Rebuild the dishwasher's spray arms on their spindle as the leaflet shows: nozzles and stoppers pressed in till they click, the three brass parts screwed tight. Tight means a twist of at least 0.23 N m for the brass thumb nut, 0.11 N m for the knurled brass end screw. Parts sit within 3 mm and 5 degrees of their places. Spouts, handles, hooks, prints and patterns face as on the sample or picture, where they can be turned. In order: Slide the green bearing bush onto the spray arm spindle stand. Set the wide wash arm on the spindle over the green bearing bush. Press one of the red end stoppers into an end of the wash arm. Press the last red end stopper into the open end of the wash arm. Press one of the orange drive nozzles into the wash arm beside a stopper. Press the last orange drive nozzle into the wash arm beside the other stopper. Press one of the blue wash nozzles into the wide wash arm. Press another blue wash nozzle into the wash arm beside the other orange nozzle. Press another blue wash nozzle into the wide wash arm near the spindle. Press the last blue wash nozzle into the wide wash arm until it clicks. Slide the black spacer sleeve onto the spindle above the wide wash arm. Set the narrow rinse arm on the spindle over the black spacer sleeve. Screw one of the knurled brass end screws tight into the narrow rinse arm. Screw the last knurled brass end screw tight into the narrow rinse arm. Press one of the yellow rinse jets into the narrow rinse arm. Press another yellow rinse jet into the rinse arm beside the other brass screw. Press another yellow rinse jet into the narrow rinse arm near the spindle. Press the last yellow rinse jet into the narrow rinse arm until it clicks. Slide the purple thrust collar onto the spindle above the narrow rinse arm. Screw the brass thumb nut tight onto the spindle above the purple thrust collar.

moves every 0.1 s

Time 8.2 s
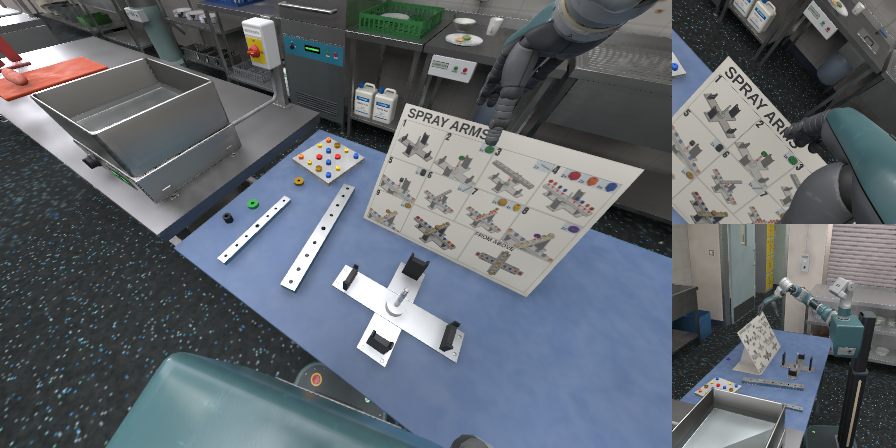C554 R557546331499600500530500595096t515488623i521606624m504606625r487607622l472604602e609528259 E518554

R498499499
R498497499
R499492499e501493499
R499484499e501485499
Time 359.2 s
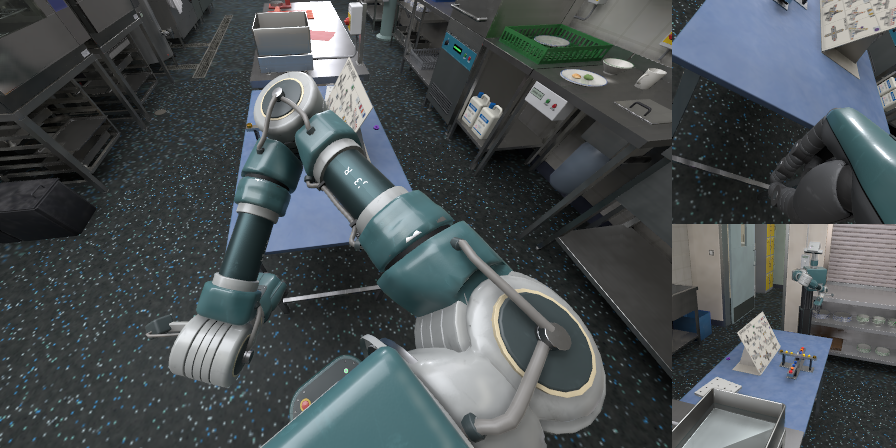C555 R461627283499600502509499600000t514540623i517551625m506544568r490542561l478540554e484547326 E465554

B468436565
B468436565
B468436564
B468437563
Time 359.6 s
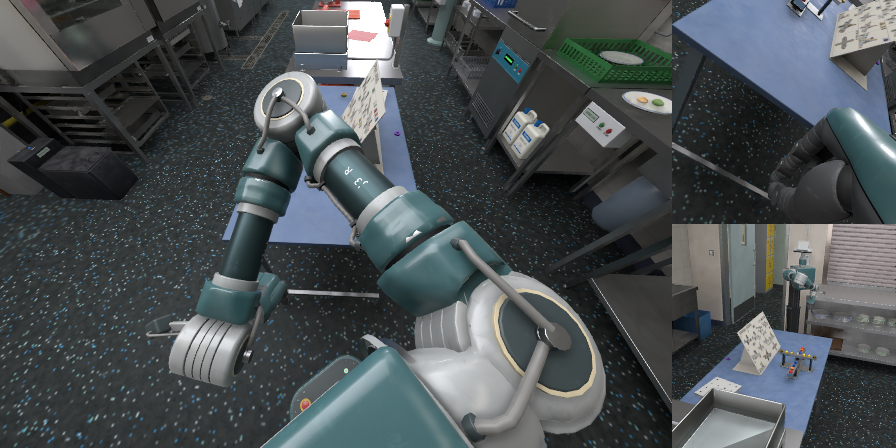C555 R461627283499600501509499600000t515540623i517551625m506544568r490542561l478540554e484547326 E465554

B468437563
B469438562
B470440560
B471443558
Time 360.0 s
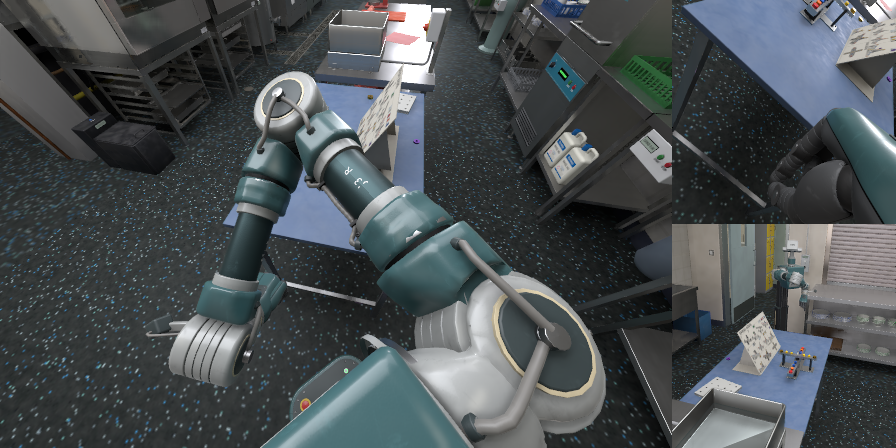C555 R461627284499600502509499600000t515540623i517551625m506544568r490542561l478540554e484547326 E465554

B472446555
B473449552
B475452549
B477456546
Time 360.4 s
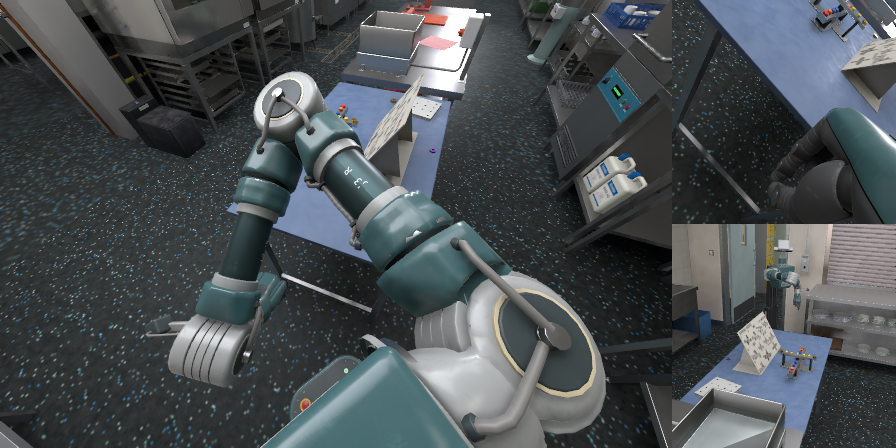C555 R461627283499600502509499600000t515540623i517551625m506544568r490542561l478540554e484547326 E465554

B478459542
B480464537
B482468532
B485473528
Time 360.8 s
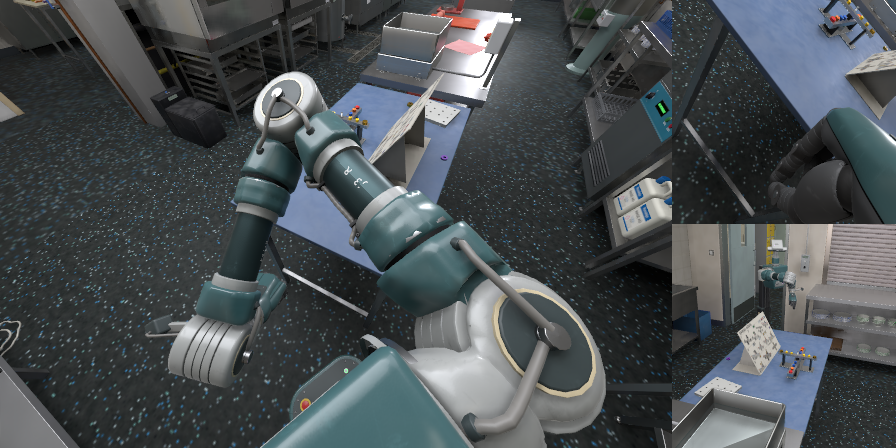C555 R461627283499600501509499600000t515540623i517551625m506544568r490542561l478540554e484547326 E465554

Rt500503499 B488477523
B490482519
B493487513
B495492508
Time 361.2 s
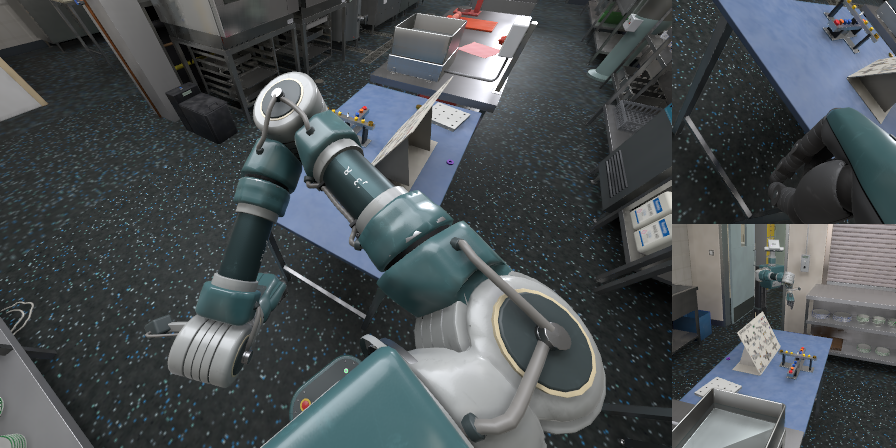C555 R461627283499600501509499600000t514540623i517551625m506544568r490542561l478540554e485547325 E465554

hold
hold
hold
hold
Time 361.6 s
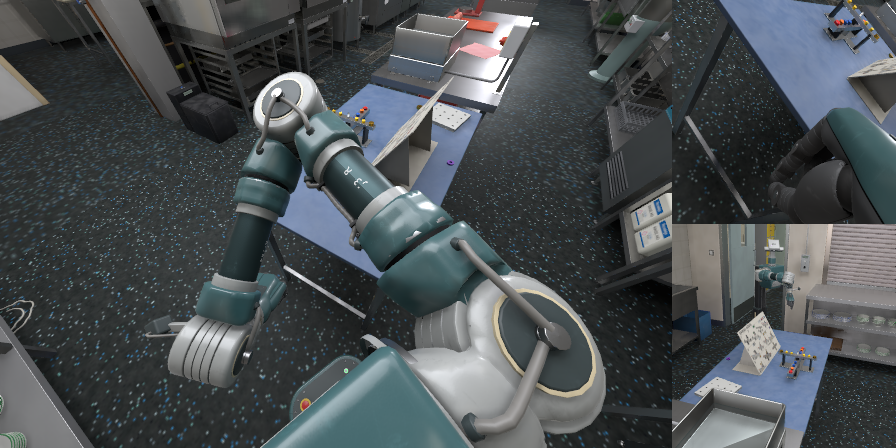C555 R461628283499600501509499600000t514540623i517551625m506544568r490542561l478540554e485547326 E465554

hold
hold
B498497503
B494490510
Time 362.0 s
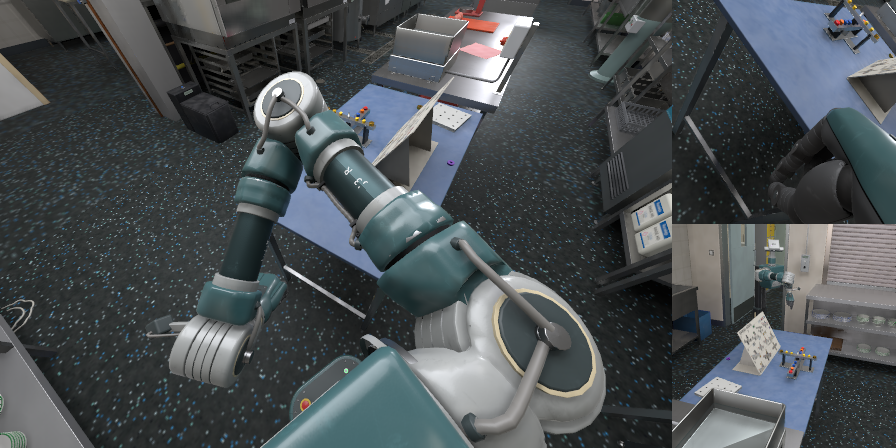C555 R461628283499600501509499600000t514540623i517551625m506544568r490542561l478540554e486546326 E465554

B489479520
B484469530
B479459538
B475452545
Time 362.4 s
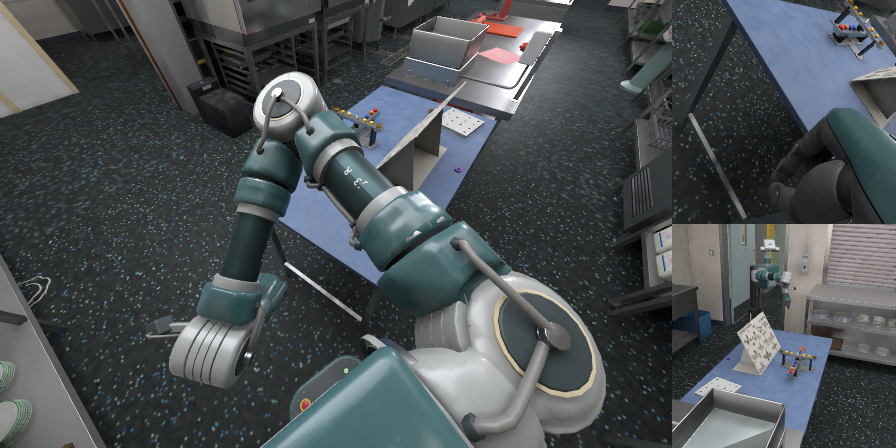C555 R462627283499600502509499600000t514540623i517551625m506544568r490542561l478540554e485547326 E465554

B473447550
B472444554
B472443555
B472444554
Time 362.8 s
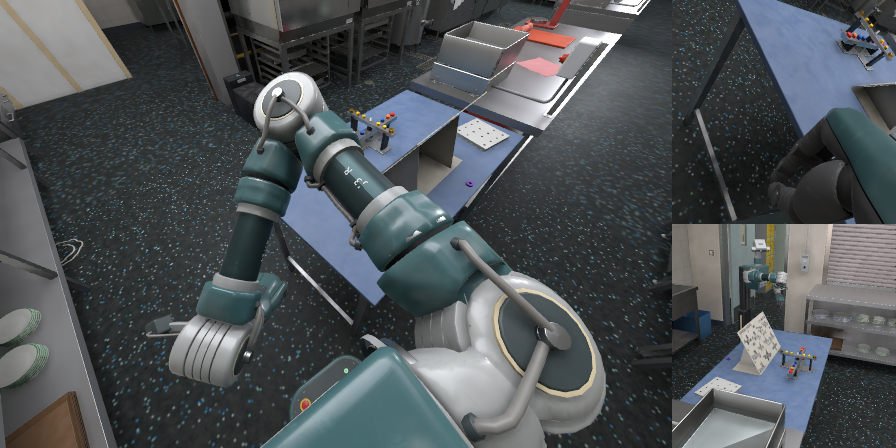C555 R461627283499600501509499600000t514540623i517551625m506544568r490542561l478540554e486547326 E465554

B474448550
B476453545
B480461539
B484469531
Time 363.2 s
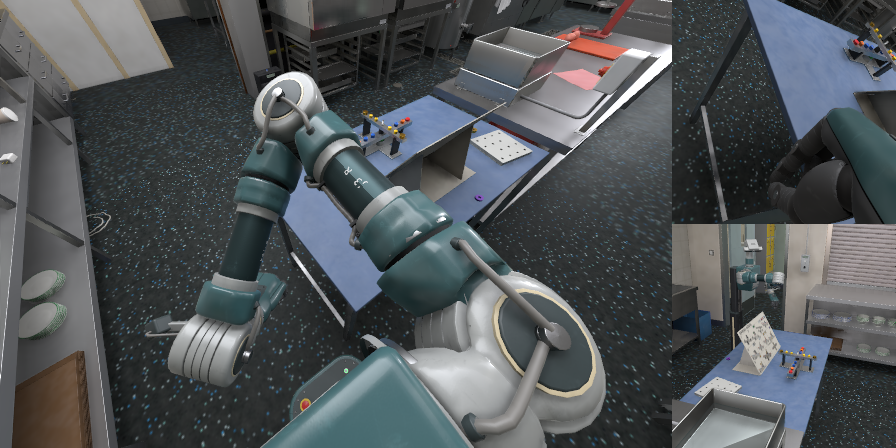C555 R460627283498600501509499600000t514540623i517551625m506544568r490542561l478540554e485547326 E465554

B489479521
B494489511
hold
hold
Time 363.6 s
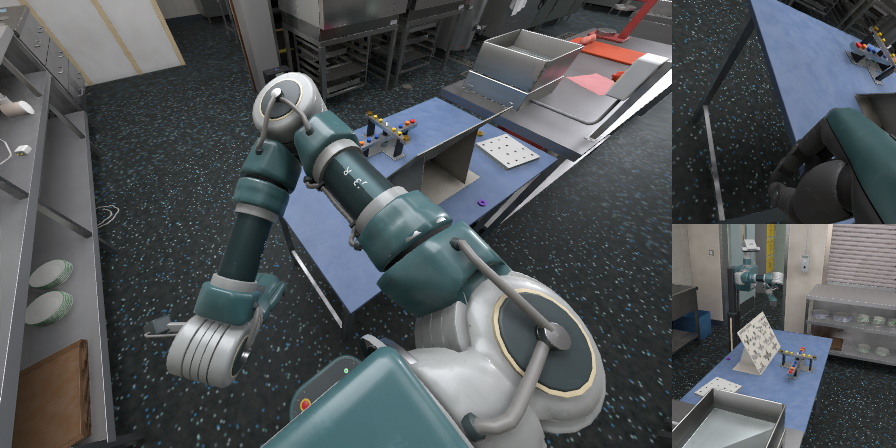C555 R460628283499600501509499600000t514540623i517551625m506544568r490542561l478540554e485547325 E465554

hold
hold
hold
hold
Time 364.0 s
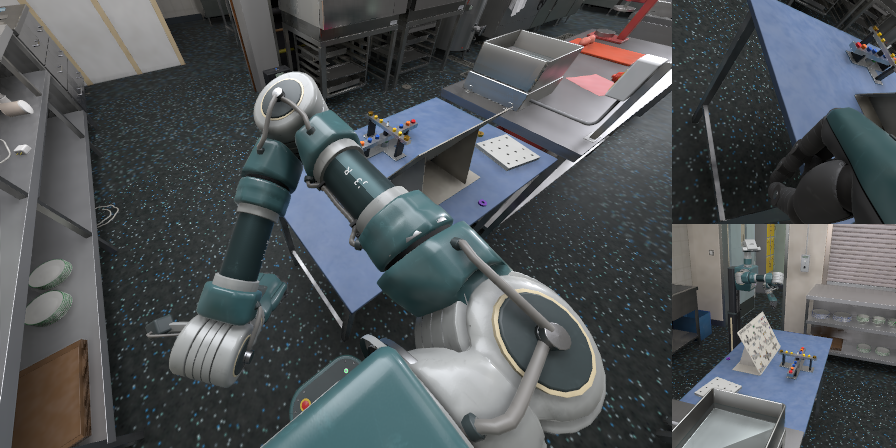C555 R461627283499600501509499600000t514540623i517551625m506544568r490542561l478540554e485547326 E465554

hold
hold
Ri501498499
Rt500496501i499508502m500500501
Rt500481504i498526504m500500502r500499501l501500501
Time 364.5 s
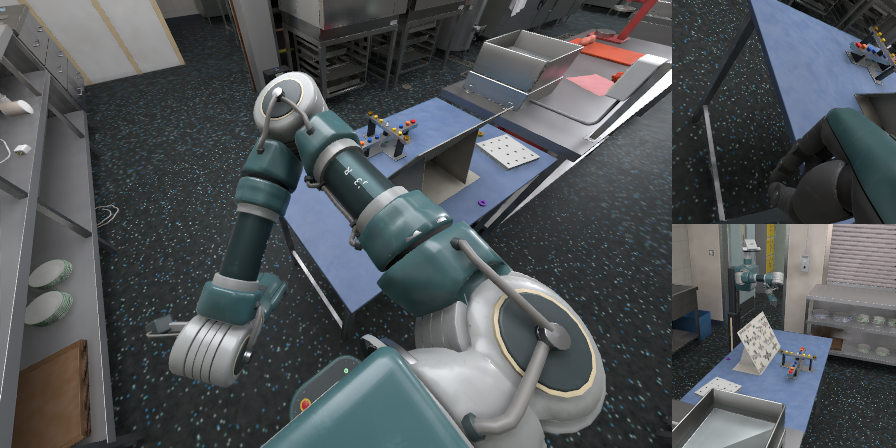C555 R461627283499600501509499600000t514540623i518553626m506544568r490542561l478540554e486546326 E465554

Rt500458502i498545500m500500504r500500502l500500502
Rt501454498i499543496m500500505r500500503l500499504
Rt501466496m500500502r500501503l500499504
Rt500483496i500514496m500500503r500500502
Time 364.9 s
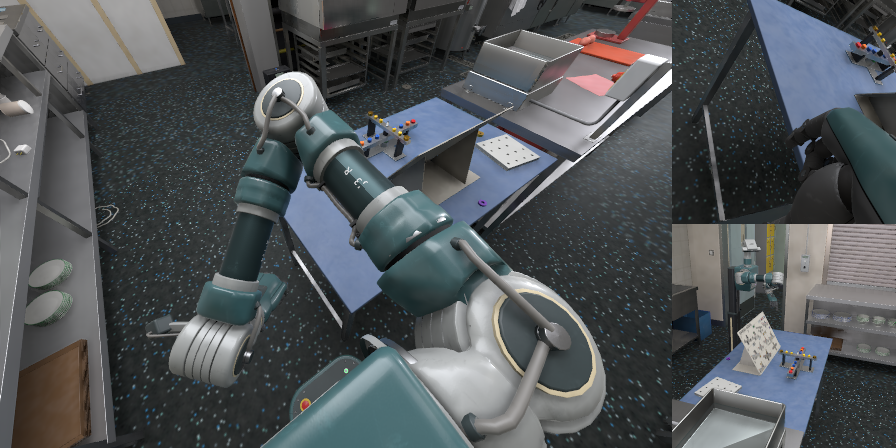C555 R461627283499600501509499600064t515493624i515601625m506544573r490541564l478539558e486546326 E465554

Rr500500502
Rr500499501
Rr500499501
hold
Rt501501501i500499501
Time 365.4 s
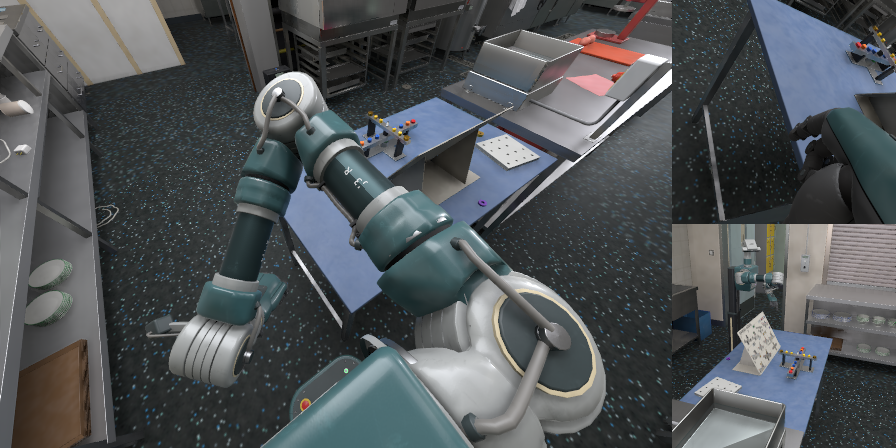C555 R461627283499600501509499600073t515487622i515607623m506544575r490541566l478539559e486546326 E465554

hold
R503500501t500511502i499487502
R509500507500501500500t500512501i500482499
R517503517500502500500t500514501i500485497
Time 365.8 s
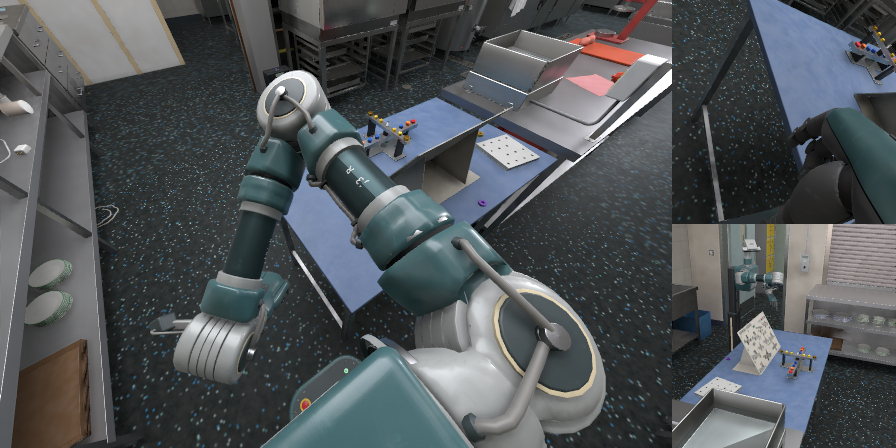C555 R463628285499600501509499600060t515494624i515594625m506544575r490540566l478539559e488546327 E465554

R526509527500503500500i500489489
R533514533500504500500i501488485
R538516535500505500500t500501497i501489487
R540516534500505500500t500505493i501497493
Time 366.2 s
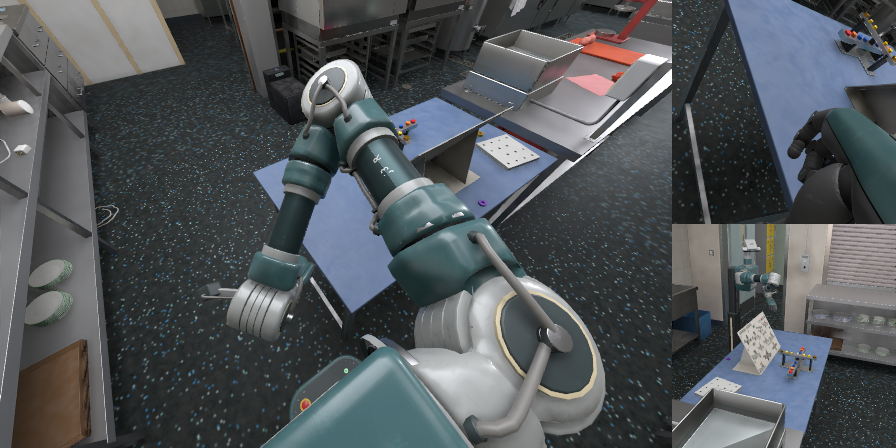C555 R475633298499600501515499599041t515504624i516577609m506544575r490540566l478539559e504546335 E465554

R541515532500504500500t500511485i500498498
R543514531500504500500t500511484e563501510
R544512530500504500500t500509489i500499500e579512506
R546512529500504499500t499499503i500497500m500500499e591522498
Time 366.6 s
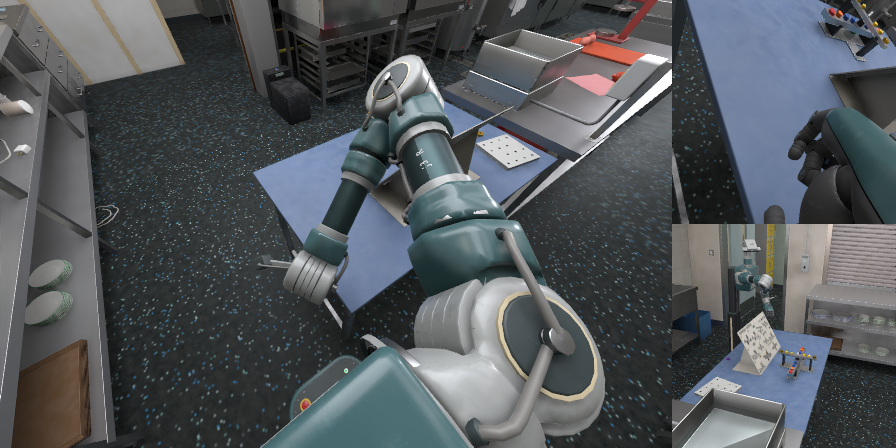C555 R492639311498600500521500598028t516517608i516575607m506544575r490540566l478539559e532547339 E465554

R548511528500504499500t500497502i500499500e597522487
R548510527501505500500t500498499
R548509525501505500500t500504495i500498499m500500499r500500499
R547508525500504500500t501507497i501496499m500500497r500500497l501500498
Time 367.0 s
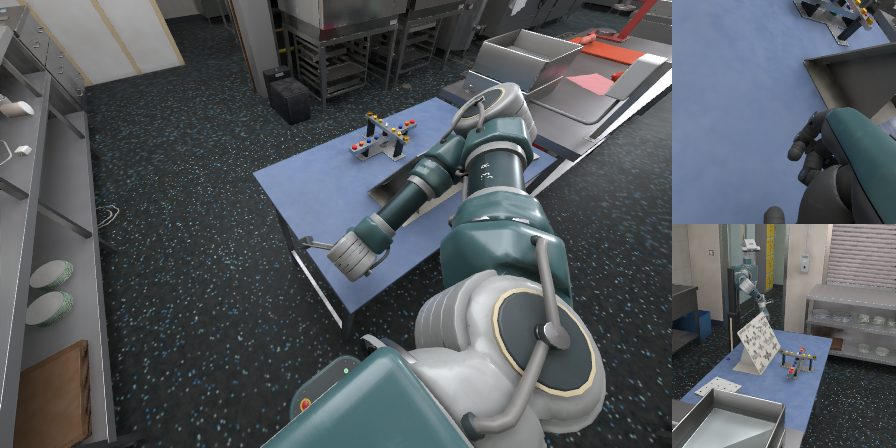C555 R509643322499600501526500597029t516515609i516574607m506544574r490540566l478539559e566553332 E465554

R548507525500504500500t501507498i501495499
R550507525501504500500t500500499i499503501m500500502r500500501l500500501
R551506524501504500500t500498499m500500503
R551505523500504500500
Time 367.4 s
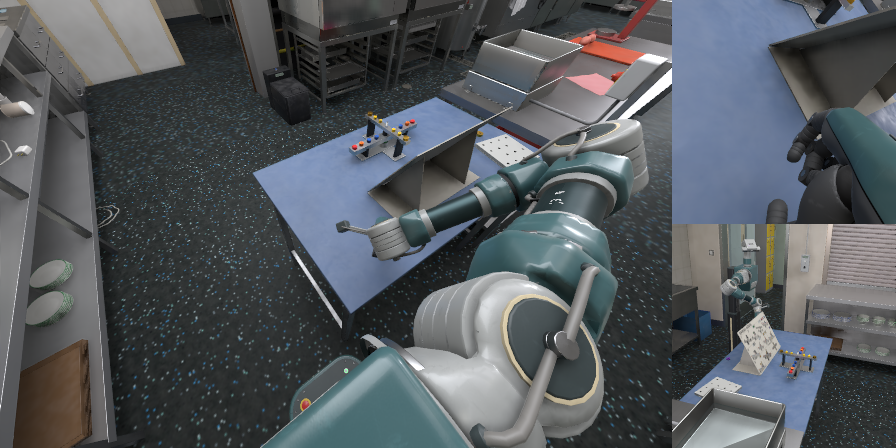C555 R532647335499600501532500595024t516520607i516573608m506544574r490540565l479539559e595556310 E465554

R551505523500504500500i500501500r500500501
R551505523501504500500e527499455
R551504522501504500500
R551504522500504500500
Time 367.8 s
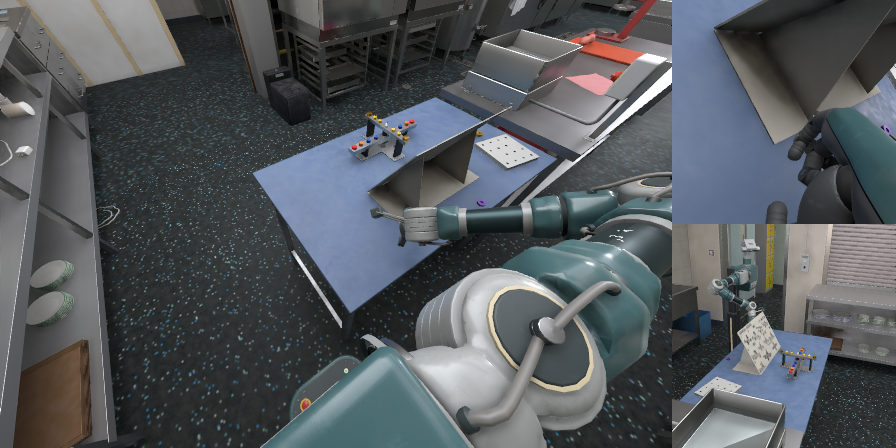C555 R553649345499600501537500593026t516519606i516575608m506544574r490540566l478539560e608558290 E465554

R551504523500504500500
R551504523500504500500
R550503522501504500500
R550503522501504500500
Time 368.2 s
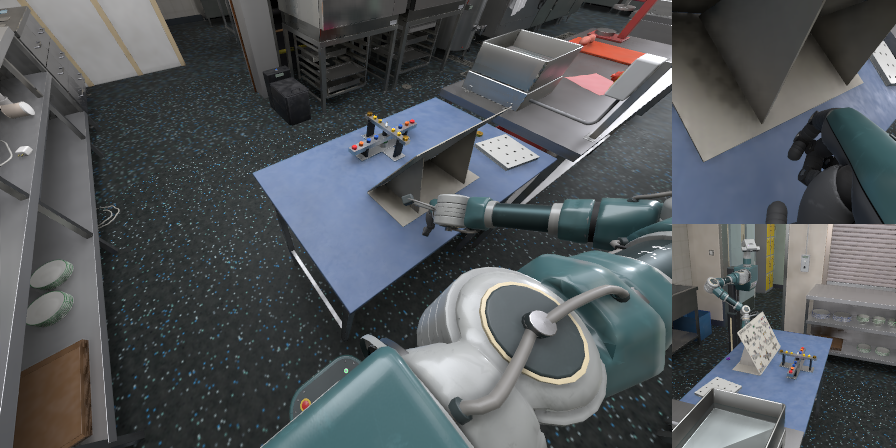C555 R574651355498600500542500591026t516519606i516575608m506544574r490540566l478539560e611556281 E465554

R551503522500504499500
R550503523500503499500
R550503524501503500500
R550503524501503500500
